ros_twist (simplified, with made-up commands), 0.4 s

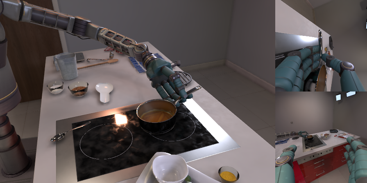R 616 6 380, 21 97 -13, 97 -22 -7, 202, tips 0 -119 232, 37 116 235, 0 116 235, -37 116 235. L 459 1054 93, 87 37 -31, 36 -7 93, 1, tips 0 15 230, 37 -14 232, 0 -14 234, -37 -19 235. Camera 1324 769 633, -87 9 -49, 13 99 -6

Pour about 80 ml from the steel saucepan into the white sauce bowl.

right_twist: {linear: {x: 0.000, y: 0.000, z: 0.000}, angular: {x: 0.00, y: 0.00, z: 0.00}}
right_gripper: {position: 0.202}
right_thumb: {thumb_x: 0.000, thumb_y: 0.000, thumb_z: 0.000}
right_index: {index_x: 0.000, index_y: 0.000, index_z: 0.000}
right_middle: {middle_x: 0.000, middle_y: 0.000, middle_z: 0.000}
right_ring: {ring_x: 0.000, ring_y: 0.000, ring_z: 0.000}
left_twist: {linear: {x: 0.008, y: 0.007, z: 0.077}, angular: {x: -0.13, y: -0.47, z: -0.16}}
left_gripper: {position: 0.000}
left_thumb: {thumb_x: 0.000, thumb_y: 0.000, thumb_z: 0.000}
left_index: {index_x: 0.000, index_y: -0.009, index_z: 0.004}
left_middle: {middle_x: 0.000, middle_y: 0.000, middle_z: 0.000}
left_ring: {ring_x: 0.000, ring_y: 0.011, ring_z: -0.008}
